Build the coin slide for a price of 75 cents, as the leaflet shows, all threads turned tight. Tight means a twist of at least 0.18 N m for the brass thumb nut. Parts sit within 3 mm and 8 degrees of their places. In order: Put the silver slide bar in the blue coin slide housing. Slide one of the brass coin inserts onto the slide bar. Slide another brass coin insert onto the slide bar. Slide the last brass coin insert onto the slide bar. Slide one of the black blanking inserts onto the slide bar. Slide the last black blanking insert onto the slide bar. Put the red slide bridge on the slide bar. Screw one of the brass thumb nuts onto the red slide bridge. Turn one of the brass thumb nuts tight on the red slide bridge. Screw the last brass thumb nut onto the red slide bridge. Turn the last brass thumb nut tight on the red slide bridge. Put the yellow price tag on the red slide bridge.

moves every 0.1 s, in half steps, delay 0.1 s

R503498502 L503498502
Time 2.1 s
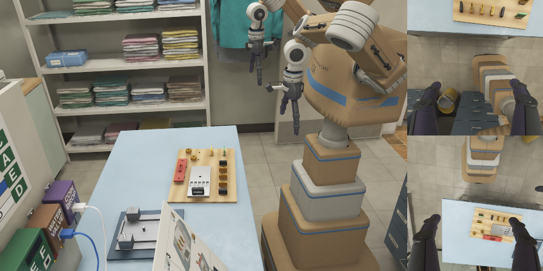C530 R544611556500600500509500400126t500426646i500574647e571534607 L565630495500600500491500600126t500575646i500426647e584544446

R503492502e491504499 L503492502e491510496
R503478502e478502497 L502476504e477516492
R501462503e473494497 L501462503e469512492
R501452503e480480494 L502452501e470504494
R503452502e492468494 L503452502e479488498
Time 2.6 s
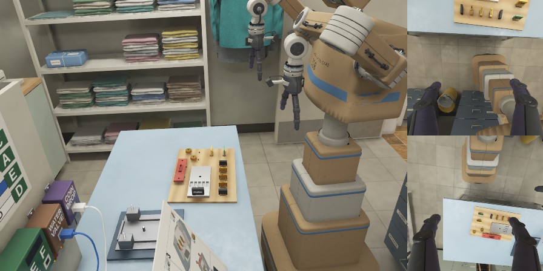C530 R544605556500600500509500400126t500426646i500574647e567534607 L565624495500600500491500600126t500575646i500426647e580545445

R505456503e496462495 L503456502e489472502
R505472503e497472498 L503470502e493474503
R502490504
hold
hold
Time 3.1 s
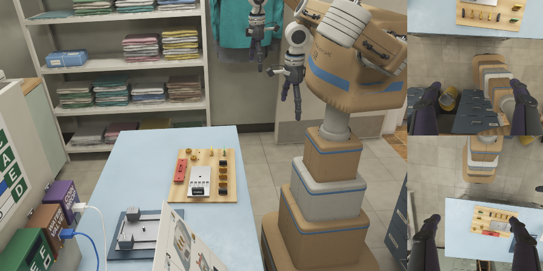C530 R544598557500600500509500400126t500426646i500574647e566526606 L565617495500600500491500600126t500575646i500426647e578541444

hold
hold
B500501499
B499504493
B498511484
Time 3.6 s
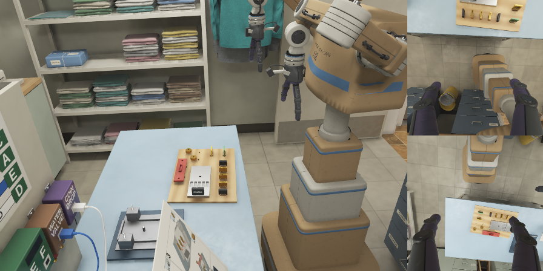C530 R544598557500600500509500400126t500426646i500574647e566526606 L565617495500600500491500600126t500575646i500426647e578541444

B496518474
L504498498 B495525463
B494531454
B493536447
B492541439
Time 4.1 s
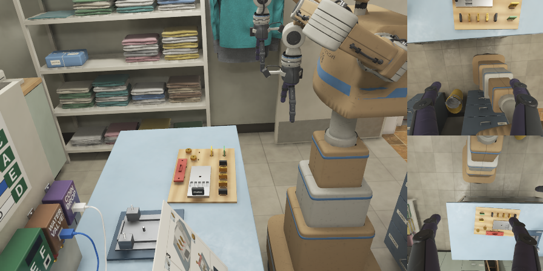C530 R549597555500600500495500400126t500426646i500574647e576526602 L561617491500600500505500600126t500575646i500426647e569541440

B492546432
B492549428
B492551424
B491554421
B491555419
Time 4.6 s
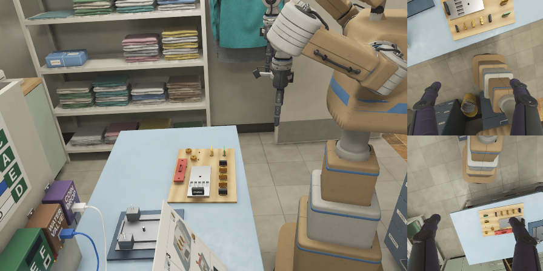C530 R558598551500600500469500405126t500426646i500574647e595526590 L553617486500600500531500595126t500575646i500426647e547541435

B491555420
B491554421
B491552423
B492548428
B492545433
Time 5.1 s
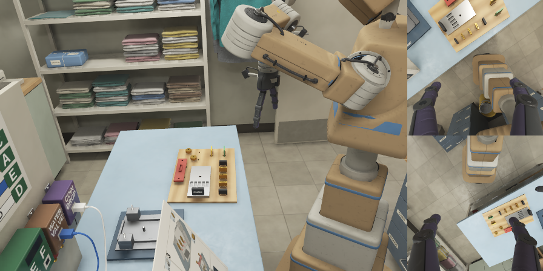C530 R566597543500600500443500418126t500426646i500574647e613526570 L542617483500600500557500582126t500575646i500426647e522541436

B493541441
B494535449
B494529457
B495522467
B497515477
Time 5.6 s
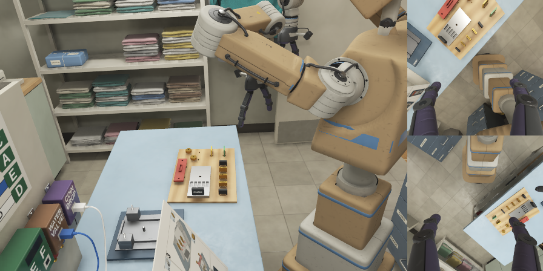C530 R569598537500600500428500431126t500426646i500574647e622526553 L534617483500600500572500569126t500575646i500426647e504541441

B498509487
hold
hold
hold
L494504498500490500500t500489500i500511500e500498493
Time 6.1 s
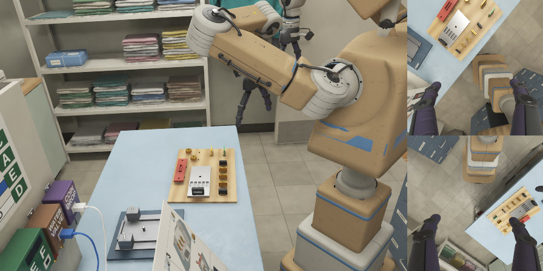C530 R570598536500600500425500433126t500426646i500574647e623526549 L533617483500600500575500567126t500575646i500426647e500541443

L484510499500480500500t500488500i500512500e499494487
L478516500500472500500t500489500i500511500e500492486
L473520501500466500500t500492499i500510499e502490487
L470522502502464501500t500493500i500510500e502490487
L470522502502462501500t500494500i500504500e503490488
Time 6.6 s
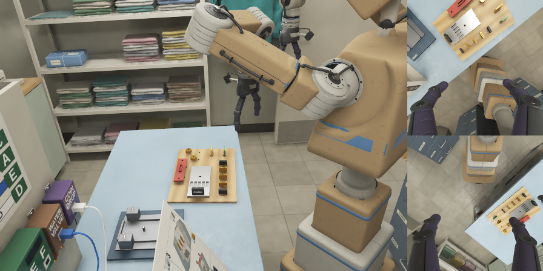C530 R570597536500600500425500433126t500426646i500574647e623526548 L527622483501600500557500582102t500560646i500442647e500539439

L470522502500462500500t500496500e504490493
L470522502500462500500t500498501i500512500e499500497
L468524501501462503500t500501500i500503500e491512499
L469526499501462503500t500499500i500501500e488522499
L471524500502462501500e488524499
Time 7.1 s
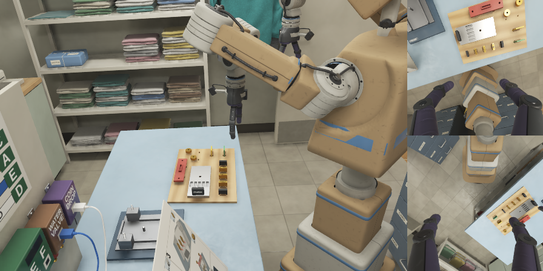C530 R570597536500600500425500433126t500426646i500574647e623526549 L518629484500600500524500597089t500556647i500451647e500538437

L473526501500462500500t500498500e487524501
L473526501500462500500
L473526501501462503500
L474526502501462503500
L474528502500464500500
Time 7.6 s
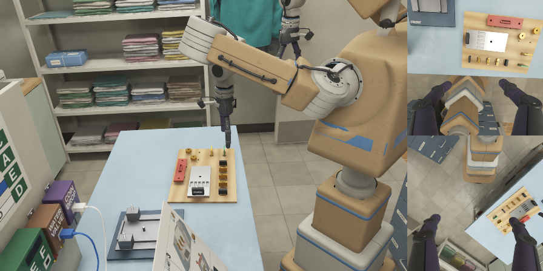C530 R570597536500600500425500433126t500426646i500574647e623526549 L509637484500600500488500599090t500554646i500447647e497545436

L473528501500464500500
L473528501501462503500
L476528501501462503500
L477530502502462501500
L477530502502462501500
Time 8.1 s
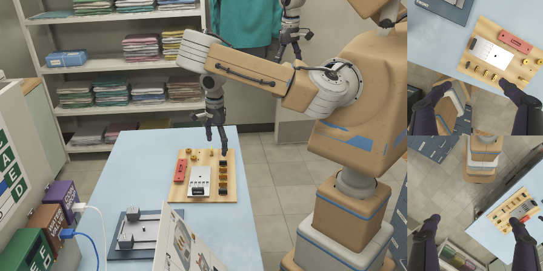C530 R570597536500600500425500433126t500426646i500574647e623526549 L501645485500600500454500589090t500554646i500447647e494551437

L477530502500462500500
L478532500500462500500
L481532499501462503500
L481532499501462503500
L482534502500462500500
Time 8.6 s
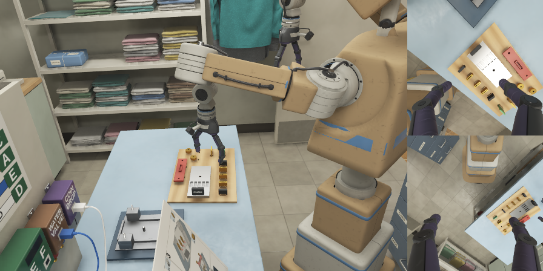C530 R570597536500600500425500433126t500426646i500574647e623526549 L495655485500600500426500567090t500554646i500447647e492559438

L482534502500462500500
L483534501502462501500
L484536499501462503500
L486536500499464502500
L489534502502464501500
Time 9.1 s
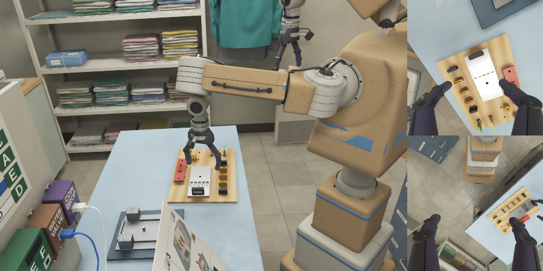C530 R570597536500600500425500433126t500426646i500574647e623526549 L489666485500600499407501536090t500554646i500447647e492567439

L490536501502462501500
L491538499502466501500
L493538500500472500500
L494534501500484500500
L497528501
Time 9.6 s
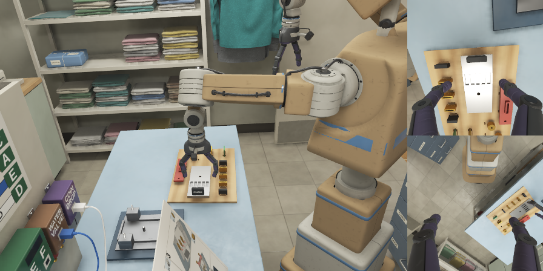C530 R570597536500600500425500433126t500426646i500574647e623526549 L486677486501600500400501506090t500554646i500447647e492575441

L501516498501500503500
hold
hold
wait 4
L504494501
L504492501
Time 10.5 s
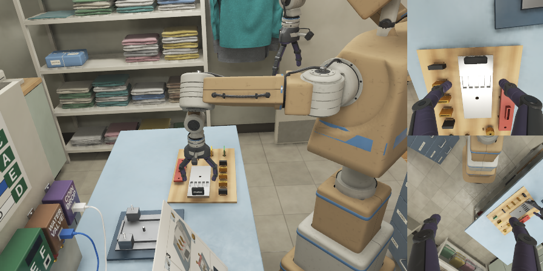C530 R570597536500600500425500433126t500426646i500574647e623526549 L485680486500600500400500506090t500554646i500447647e492578442

hold
L504496498
hold
L503498499
L500506500
L497514501
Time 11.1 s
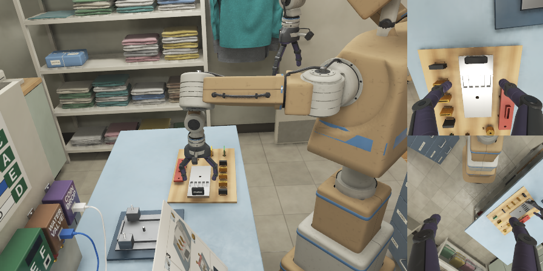C530 R570597536500600500425500433126t500426646i500574647e623526549 L485680486500600500400500506090t500554646i500447647e492578442

L498520499
L503522499
L503522499
L503522499
L503520499
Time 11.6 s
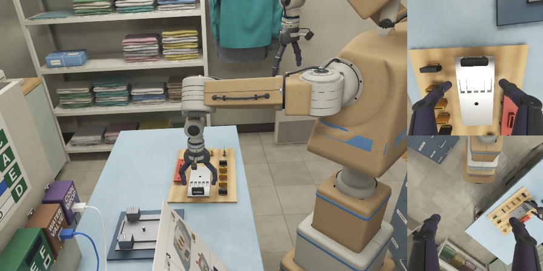C530 R570597536500600500425500433126t500426646i500574647e623526549 L485685486500600500400500506090t500554646i500447647e493582444

L503514499
L503508499
hold
hold
Lt500497500i500503500
Lt500495500i500504500
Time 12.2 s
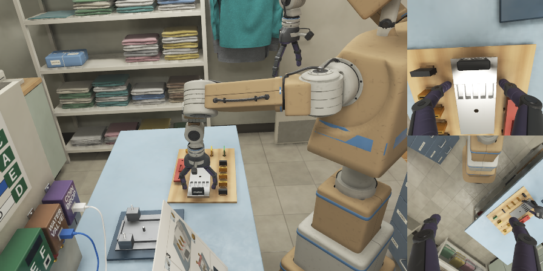C530 R570597536500600500425500433126t500426646i500574647e623526549 L485690486500600500400500506091t500554646i500447647e494585445

hold
Li500505500
Li500505500
Lt500499500i500505500
Lt500503500i500505500
Li500505500
Li500505500
Li500501500
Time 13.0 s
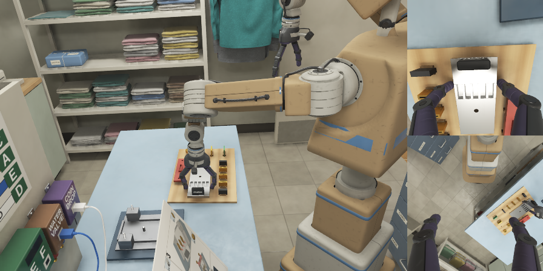C530 R570597536500600500425500433126t500426646i500574647e623526549 L485690486500600500400500506082t500551646i500453646e494585445

Lt500494500i500508500
Lt500488499i500515499
Lt500484499i500523498
Li500521498
Lt500486499i500523498
L507498500
L513498499
